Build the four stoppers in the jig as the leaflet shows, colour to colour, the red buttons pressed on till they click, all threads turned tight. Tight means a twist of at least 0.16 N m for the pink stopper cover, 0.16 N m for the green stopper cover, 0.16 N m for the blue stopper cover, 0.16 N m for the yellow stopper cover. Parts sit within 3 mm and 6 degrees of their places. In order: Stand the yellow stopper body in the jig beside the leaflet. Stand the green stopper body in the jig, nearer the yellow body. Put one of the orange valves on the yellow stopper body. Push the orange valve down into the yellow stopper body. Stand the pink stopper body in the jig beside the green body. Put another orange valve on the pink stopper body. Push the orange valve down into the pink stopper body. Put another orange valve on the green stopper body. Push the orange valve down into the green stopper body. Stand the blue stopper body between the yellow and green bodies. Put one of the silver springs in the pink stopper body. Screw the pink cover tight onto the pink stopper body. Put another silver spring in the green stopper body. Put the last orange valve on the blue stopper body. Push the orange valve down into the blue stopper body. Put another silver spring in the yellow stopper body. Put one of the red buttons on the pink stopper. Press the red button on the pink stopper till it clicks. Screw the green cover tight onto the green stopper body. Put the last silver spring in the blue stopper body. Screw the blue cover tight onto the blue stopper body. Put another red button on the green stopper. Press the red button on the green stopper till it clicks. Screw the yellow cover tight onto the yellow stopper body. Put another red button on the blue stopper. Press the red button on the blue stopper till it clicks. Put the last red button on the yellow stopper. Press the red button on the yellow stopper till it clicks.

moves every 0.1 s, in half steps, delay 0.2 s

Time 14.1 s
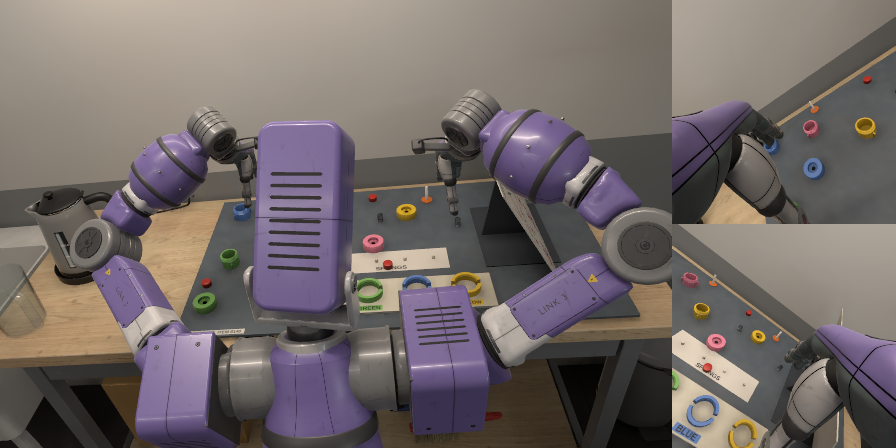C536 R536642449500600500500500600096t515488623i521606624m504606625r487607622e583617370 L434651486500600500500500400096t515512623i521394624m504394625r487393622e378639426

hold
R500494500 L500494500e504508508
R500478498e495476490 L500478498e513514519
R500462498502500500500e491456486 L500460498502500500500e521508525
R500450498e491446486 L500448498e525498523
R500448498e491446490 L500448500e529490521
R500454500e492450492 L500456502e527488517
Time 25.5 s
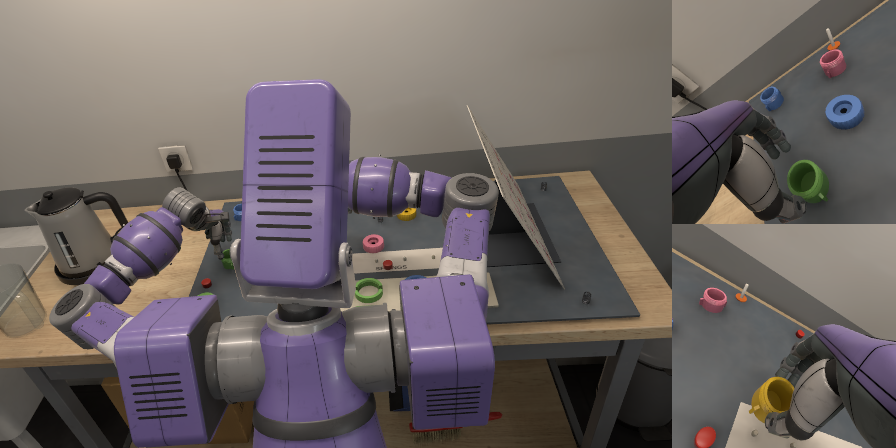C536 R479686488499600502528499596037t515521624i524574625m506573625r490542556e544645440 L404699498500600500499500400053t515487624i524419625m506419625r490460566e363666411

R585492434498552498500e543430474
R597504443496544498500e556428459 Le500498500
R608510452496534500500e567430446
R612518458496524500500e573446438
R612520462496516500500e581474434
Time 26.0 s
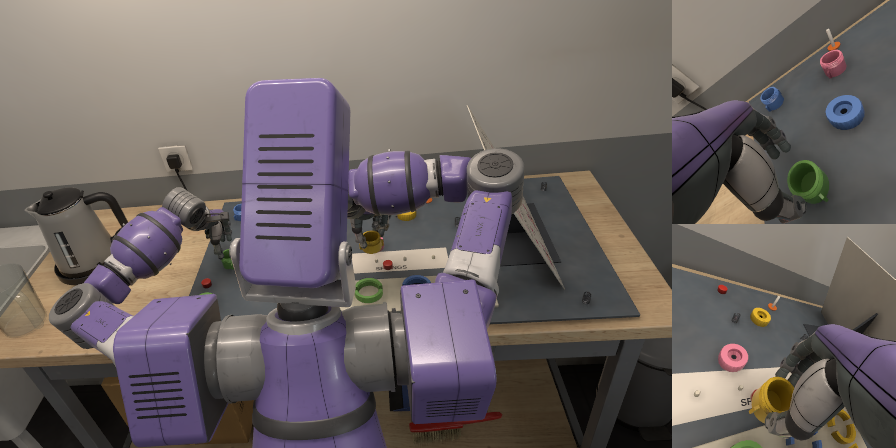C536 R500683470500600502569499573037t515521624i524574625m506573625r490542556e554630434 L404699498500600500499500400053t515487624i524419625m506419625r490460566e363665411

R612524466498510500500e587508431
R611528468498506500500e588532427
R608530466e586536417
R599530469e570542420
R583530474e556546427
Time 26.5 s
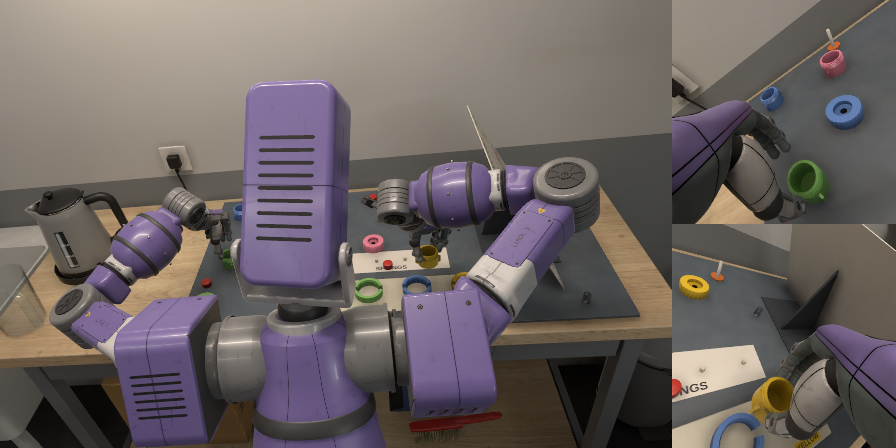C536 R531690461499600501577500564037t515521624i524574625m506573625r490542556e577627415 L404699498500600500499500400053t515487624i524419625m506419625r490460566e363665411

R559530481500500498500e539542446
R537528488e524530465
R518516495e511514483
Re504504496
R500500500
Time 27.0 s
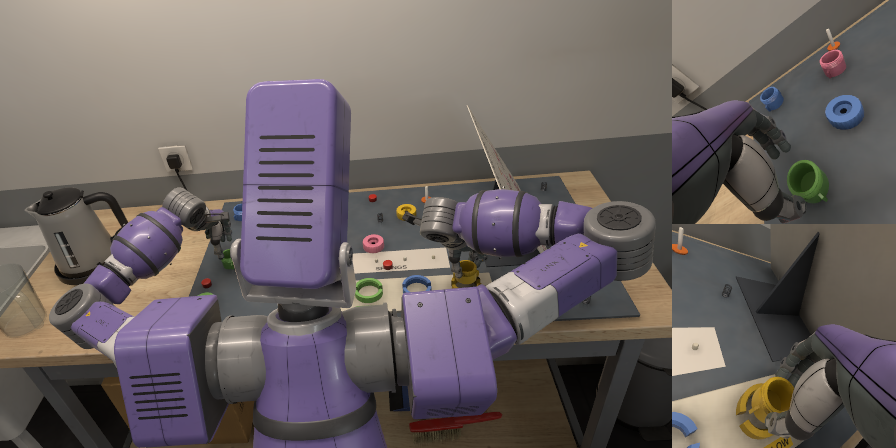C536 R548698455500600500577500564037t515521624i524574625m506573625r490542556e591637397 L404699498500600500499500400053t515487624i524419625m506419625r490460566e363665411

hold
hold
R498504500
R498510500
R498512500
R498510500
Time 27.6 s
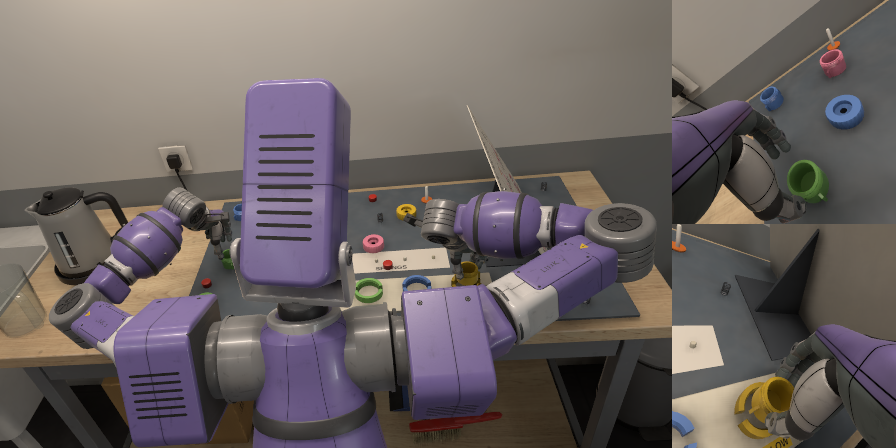C536 R548698455500600500577500564037t515521624i524574625m506573625r490542556e591638397 L404699498500600500499500400053t515487624i524419625m506419625r490460566e363665411

R498510500
R500512500
R500512500
R500512500
R500510500t503517496r500501500
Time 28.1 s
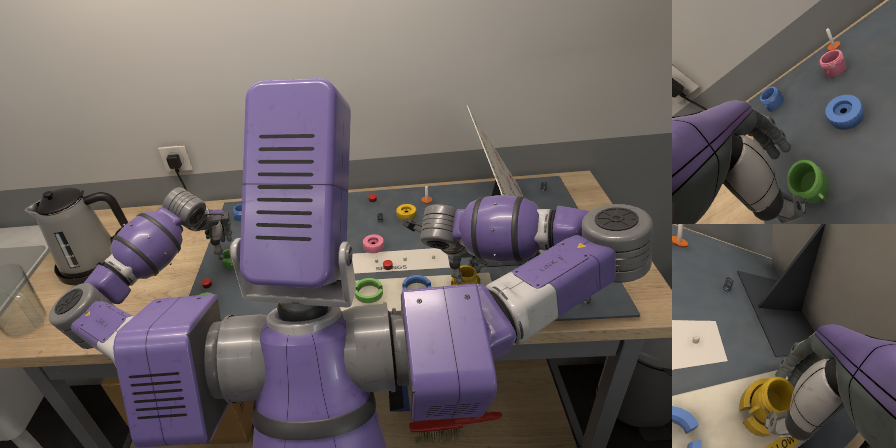C536 R548701455500600500577500564037t515521624i524574625m506573625r490542556e591639398 L404699498500600500499500400053t515487624i524419625m506419625r490460566e363665411

R500510500
R500508500
hold
hold
Rt501512498i500494499m500495499 L506508498
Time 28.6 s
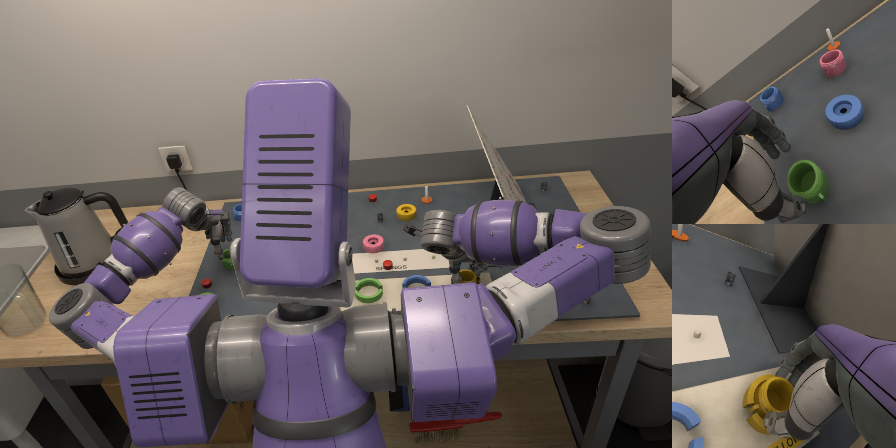C536 R548704455500600500577500564037t516521624i524574625m506572625r490543556e591640398 L404699498500600500499500400053t515487624i524419625m506419625r490460566e363665411

Rt500504500i500498500m500498500 L512518497
Rt500499500i500501500m500501500 L510528499
Rt500499500m500501500 L504530500t500497500i500503500m500502500
Rt500498500i500502500m500502500 L502524500t500495500i500508500m500508500
Rt500498500i500502500m500502500 L500516500t500495500i500510500m500511500
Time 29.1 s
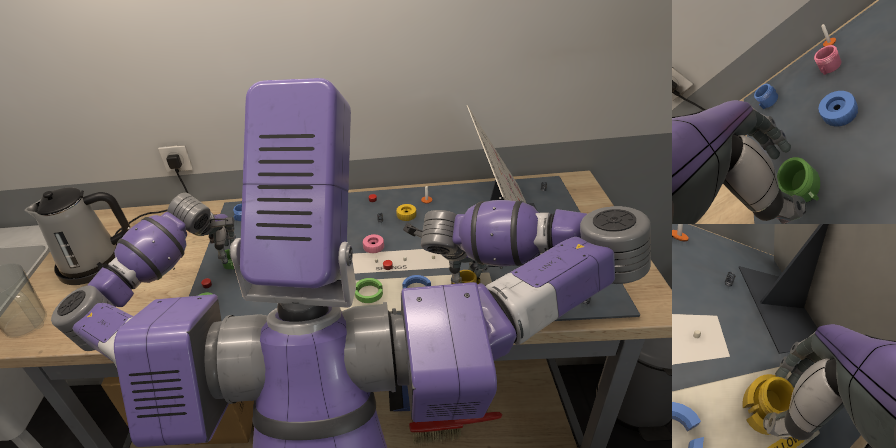C536 R548704455500600500577500564040t516519624i524575625m506574625r490543556e591640398 L405703498500600500499500400053t515487624i524419625m506419625r490460566e363667411

Rt500495500i500505500m500505500r500499502 Lt500496500i500504500m500504500
Ri500503500r500499505 Lt500496500i500503500m500504500
Rr500499505 Lt500495500i500501500m500501500r500500499
Rr500499505 Lt501489498i499505499m500505499r500500497
Rm500501500r500499505 Lt501483497i499507499m500507498
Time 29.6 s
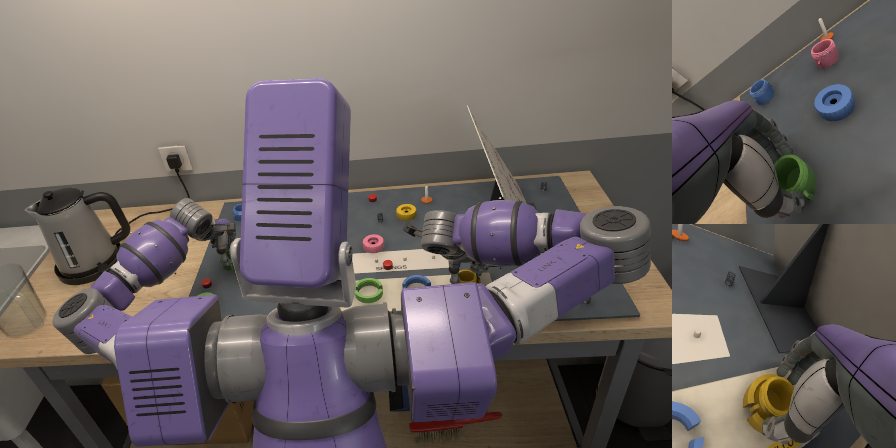C536 R548704455500600500577500564050t516515624i524580625m506579625r490542559e591640398 L405706497500600500499500400040t515482624i524427625m506427625r490460566e363668411

Rt499500500r500498504 Lr500500497
R500496500 L502498500t501483497i499510498m500510497r500500497
R500478500 L508482496500502500500r500500497
R498458502500498500500t500503500i500497500m500497500r500500501e502482492 L519464489500508500500r500500497
R495440510500492500500t500509500i500492500m500492500e498470494 L541460478500516500500r500499497
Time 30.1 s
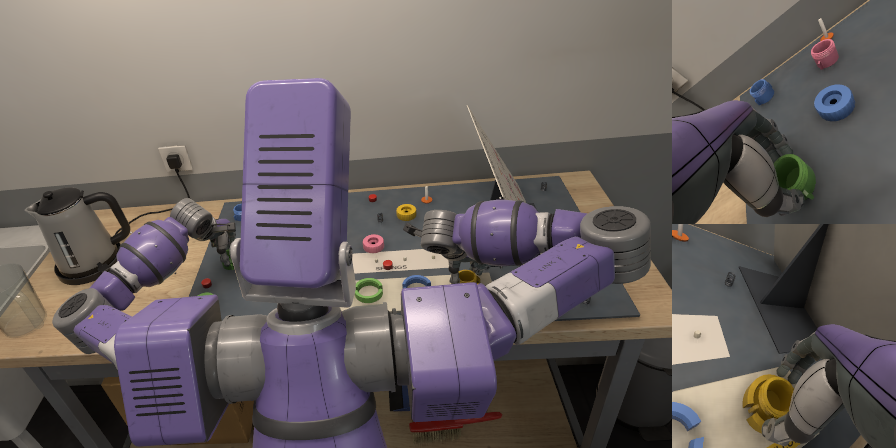C536 R548704455500600500577500564051t515514624i524580625m506580625r490540565e591640398 L405706497500600500499500400038t515480624i523428625m506427625r490460562e363668411

R489428523500484500500t500512500i500488500m500488500e496468496 L562468467498526500500
R484416535500478500500t500511500i500488500m500488500e492470502 L580474458498536500500r500499497
R480406541500474500500t500504500i500498500m500496500e488466507 L594478451500540500500
R484398545500472500500t501504499i499497499m500498499r500500499 L601482447500544500500
R490394545500470500500t500501500i500497500m500498500r500500499 L603484447500546500500r500499499
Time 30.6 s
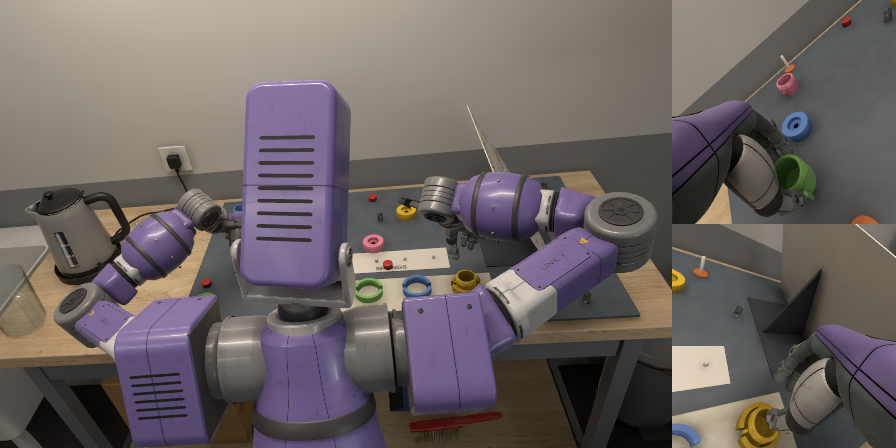C536 R546687459500600500569500572028t515525624i524568625m506568625r490540566e590633397 L418698490500600500480500402037t515481624i523429625m506428625r490458558e364666413

R500394542500472500500t500503500i500496500m500496500r500501500e492482506 L605488444498548500500e526500531
R510396538500474500500t500503500i500497500r500500501e492486506 L603488447498546498500
R526398535500478500500t500506499m500497499r500500499e494492506 L603488447500546498500
R542400530500482500500t500501500i500499500m500499500r500499500e496488500 L601490447500546500500
R559410523500488500500t500503500i500498500m500498500 L603492445498546500500
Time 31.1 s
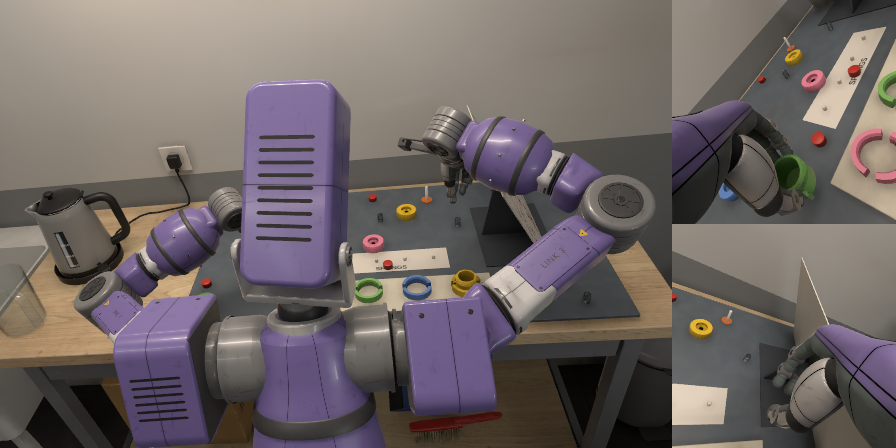C536 R544659471500600500548500588019t515529624i524564625m506564625r490541566e587626399 L447693476499600500441500419037t515481624i523429625m506428625r490457556e370666420

R571414518502494500500t501508498i499495499m500495499r500501498 L605490444498548498500
R573430512t500499500i500501500m500501500r500501500 L603492447500548498500
R569442508r500500501e498496500 L603494447500548500500
R556460507500500498500i501503501 L605494444500546500500
R540478506 L603494445500546500500
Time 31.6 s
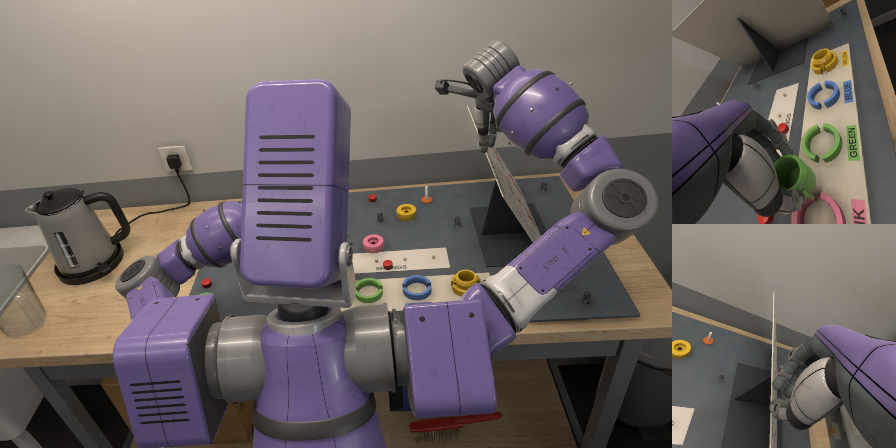C536 R562633477499600500539500592011t516534623i523561625m506561625r490541565e586623399 L478691459500600500410500457037t515481624i523429625m506428625r490457556e386668431

R520488503 L601496447500546498500
R506496500 L603496445498546498500
L603498445500546500500
L603500447500544500500
L595504449500540498500e596490505
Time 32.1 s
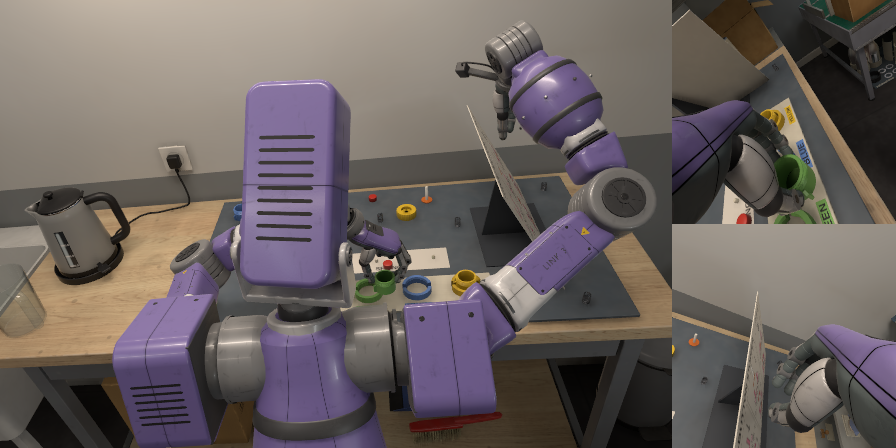C536 R569628478500600500539500592017t515531624i524563626m506563625r490540566e586622399 L503690446499600500400499495037t515481624i523429625m506428625r490457556e411668440

L578506458500534498500e578490498
L558512469500526498500e558488497
L541516478500516498500e534482500
L519512489500508500500
hold
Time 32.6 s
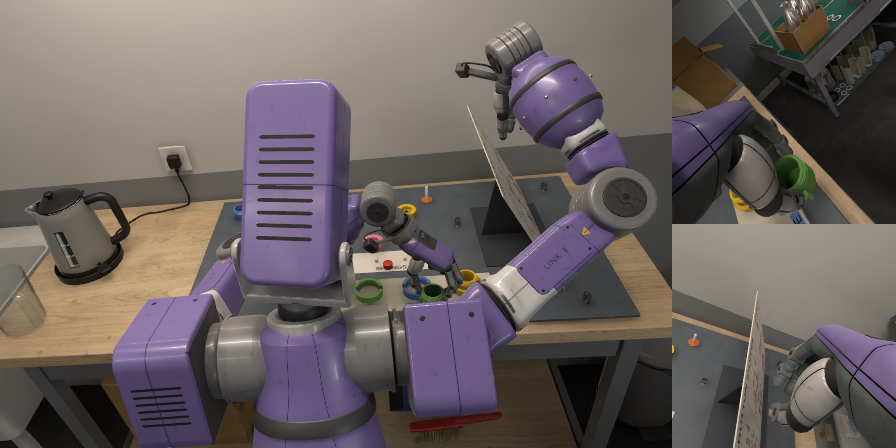C536 R569628478500600500539500592017t515531624i524563626m506563625r490540566e586622399 L526691433499600500405499530037t515481624i523429625m506428625r490457556e434665442

hold
hold
Lt500483497 B501501500
B504506499
B508512499
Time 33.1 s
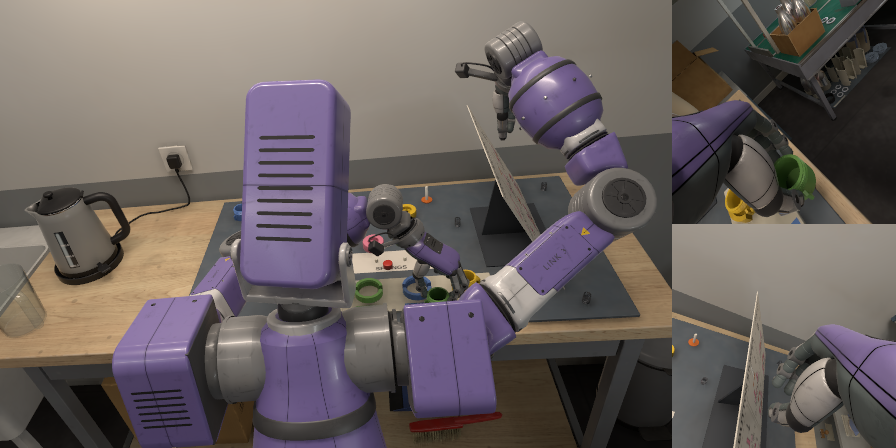C536 R569628478500600500539500592017t515531624i524563626m506563625r490540566e586622399 L529693432499600500406499533037t515481624i523429625m506428625r490457556e436664442

B512519498
B516524497
B519528497
B521532497
B522533496
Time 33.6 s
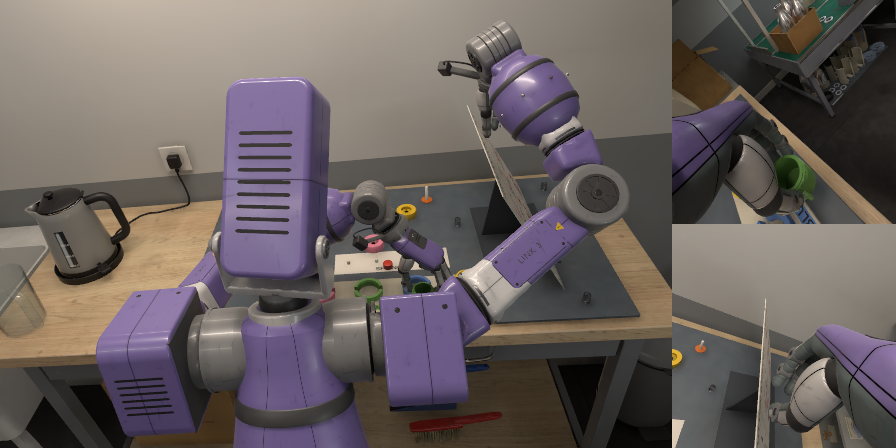C536 R561628483500600500540500592017t515531624i524563626m506563625r490540566e579622403 L520693437499600500406499534037t515481624i523429625m506428625r490457556e429664447

B522534496
B523535496
B522533497
B520530497
B517526497
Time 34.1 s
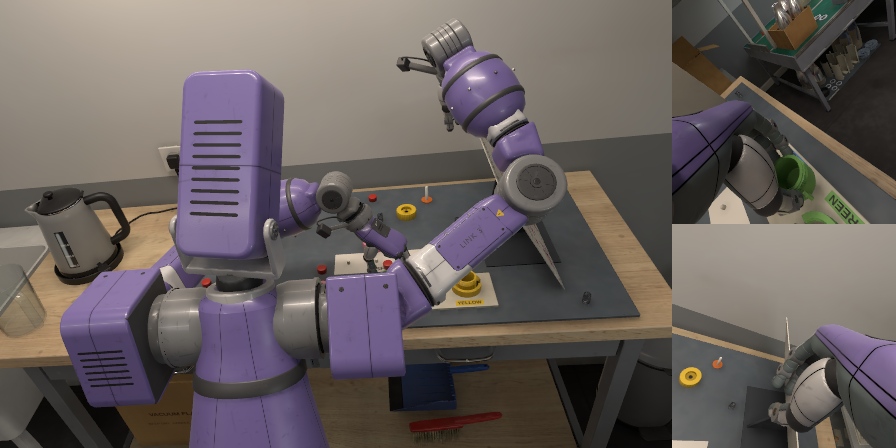C536 R544628495500600500541500591017t515531624i524563626m506563625r490540566e561622414 L503693449499600500406499535037t515481624i523429625m506428625r490457556e412664460

B514522497
B511516498
B507510499
hold
hold
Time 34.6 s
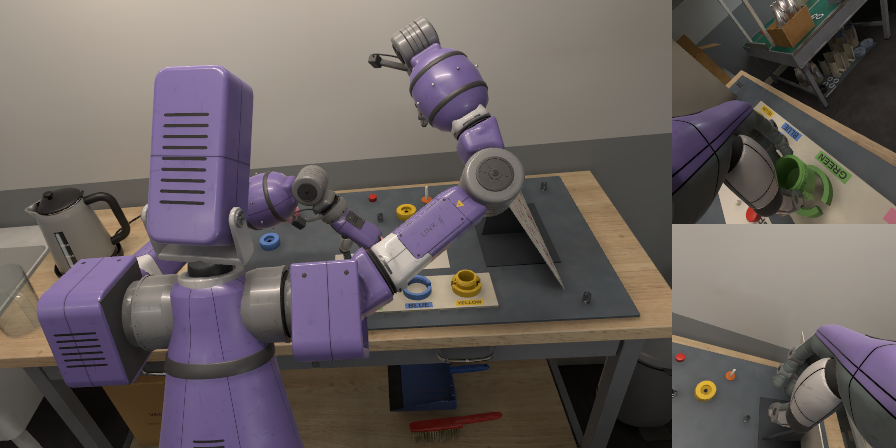C536 R533628502500600500542500591017t515531624i524563626m506563625r490540566e549622422 L492692457500600500407500536037t515481624i523429625m506428625r490457556e400664469

hold
hold
hold
R501514516 L504522502e498500500
R506528530500502500500 L508538502500502500500e496498500
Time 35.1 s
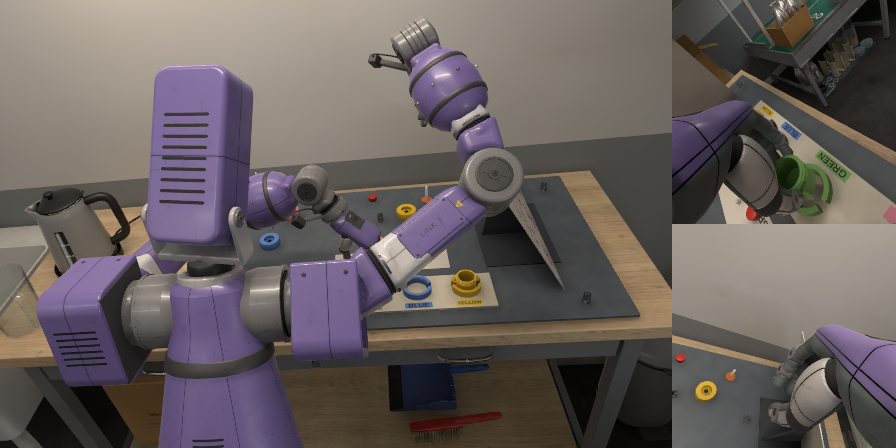C536 R533628502500600500542500591017t515531624i524563626m506563625r490540566e548622423 L492693457499600500407499536037t515481624i523429625m506428625r490457556e400664470

R508544542500504500500 L506528502t502482496i500508499m500509498e496498500
R509556550500506500500
R509570556500506500500 L500502500
R509580562
R509584564502504500500 L500500500
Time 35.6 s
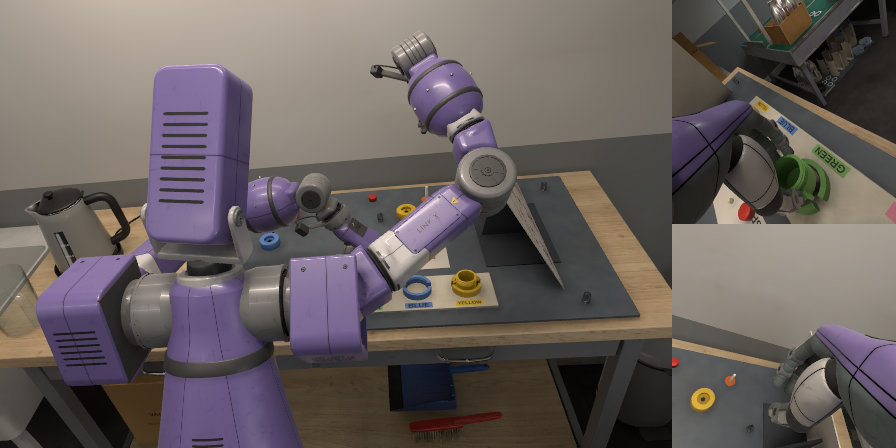C536 R535639512500600499545501589017t515531624i524563626m506563625r490540566e547624426 L493698458499600500407499537037t515481624i524429626m506428625r490457556e399663470

R512590567502506500500
R512590567502508500500e480520539
R511590565500506500500
R511590564500506498500
R509588562502506498500
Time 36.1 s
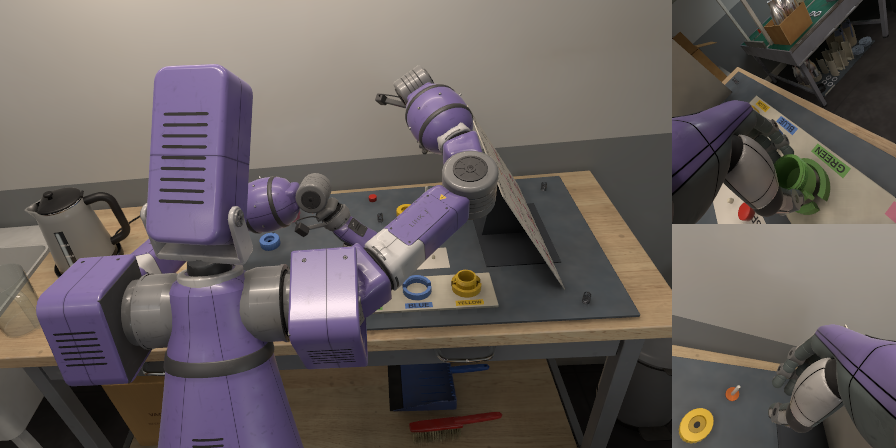C536 R537660528500600500549501587017t515531624i524563626m506563625r490540566e543631436 L493698458499600500407499537037t515480624i525429626m506428625r490457556e399664470

R509582554
R506574544502504500500
R506558530
R503544518
R502524508
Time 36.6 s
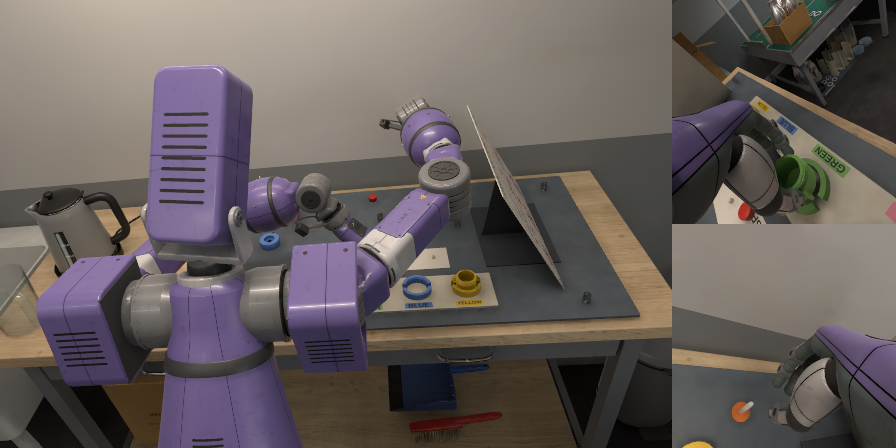C536 R540685544500600499553501584017t515531624i524563626m506563625r490540566e535640448 L493698458499600500407499537037t515480624i525429626m506428625r490457556e399664470

hold
hold
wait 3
L500504500e498496500
L502510502e498492502
L502512504t502483497i498509498e498494502
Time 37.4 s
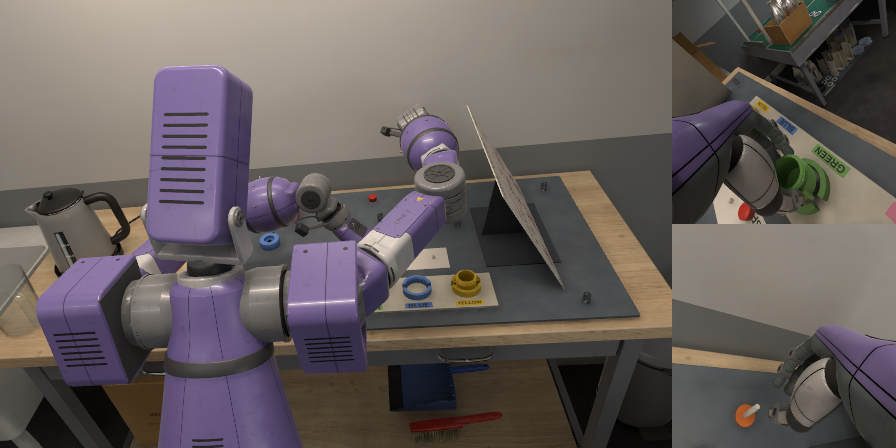C536 R541690546500600500554500584017t515531624i524563626m506563625r490540566e533643450 L493698458499600500407499537037t515480624i525429626m506428625r490457556e399664470

L500512502e498498500
L500510500e496498500
L500512500e496500500
L500512500e498500500
L500512500e498498500
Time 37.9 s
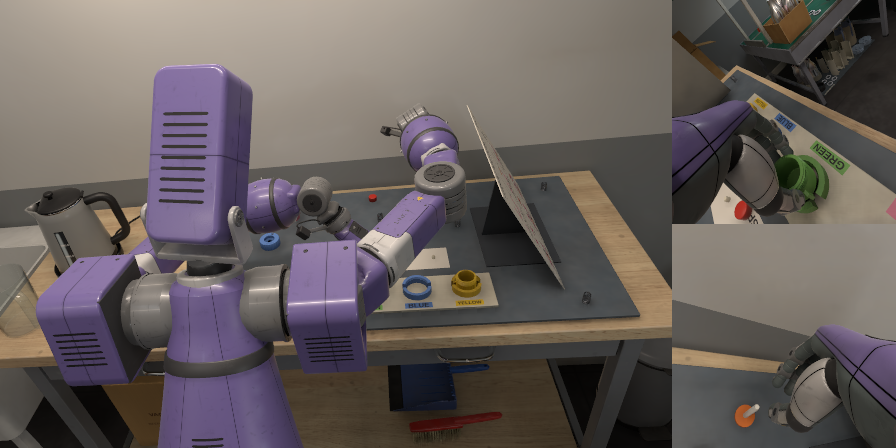C536 R541689546500600500554500584017t515531624i524563626m506563625r490540566e533643449 L493700458499600500407499537037t516481624i524429626m506428625r490457556e399662470

L500512500e496496502
L498510500e496498502
L500506500e498500500
Le498498500
hold
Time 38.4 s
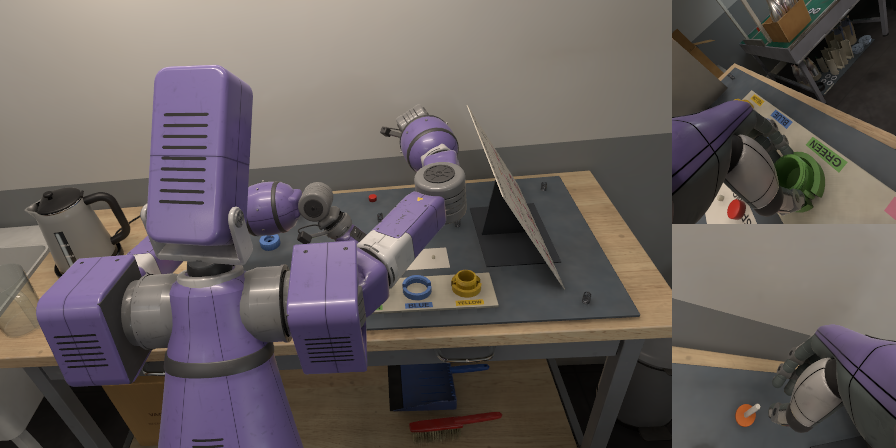C536 R540690546500600500554500584017t515531624i524563626m506563625r490540566e533643450 L493704458500600500407500537037t516481624i524429626m506428625r490457556e399662471

hold
R500512502 Lt500484497i499508498m500508497
R500524502 Lt500493499i500503499m500504499e498488502
R500528500 L500500502t500501500i500499500m500499500
R500524500e500502500
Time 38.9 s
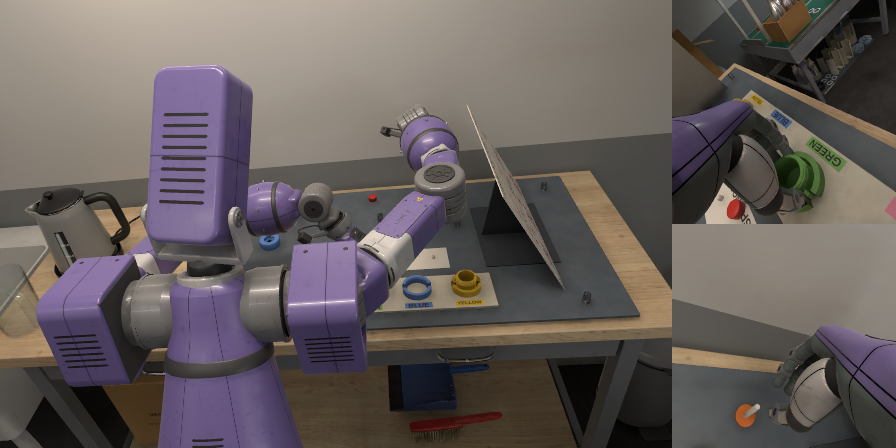C536 R541691546500600500554500584017t515531624i524563626m506563625r490540566e533644450 L493704458500600500407500537037t516481625i524429625m506428625r490457556e399662471

R500514500 Lt500501500i500499500m500498500
L498496500t500502500i500498500m500498500
L498478500t500504500i500496500m500496500e496478504
L496456506t500503500i500496500m500497500r500501502e494466504
L485452527500494498500t499505500i500493500m500494500r500501505e480470505
